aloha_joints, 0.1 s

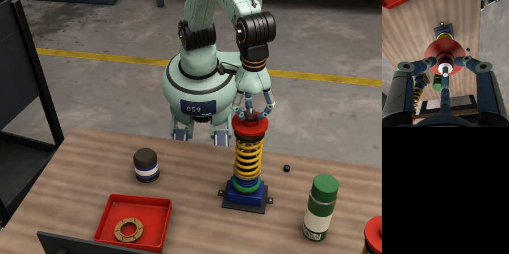R joints -22 18 70 -4 82 -106, 487 186 359, -1 0 -100, -62 78 0, 41, tips 0 -28 147, 25 15 146, -25 14 146. Torso joints 166. Base. Camera 1410 129 1097, -75 -9 -65, -8 100 -4
[-0.384, 0.317, 1.230, -0.073, 1.425, -1.850, 0.29, 0.000, -0.028, 0.147, 0.025, 0.015, 0.146, -0.025, 0.014, 0.146, 0.166, 0.000, 0.000, 0.000]

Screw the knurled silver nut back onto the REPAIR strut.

[-0.382, 0.315, 1.232, -0.068, 1.422, -2.315, 0.20, 0.000, -0.020, 0.144, 0.017, 0.010, 0.143, -0.016, 0.009, 0.143, 0.166, 0.000, 0.000, 0.000]
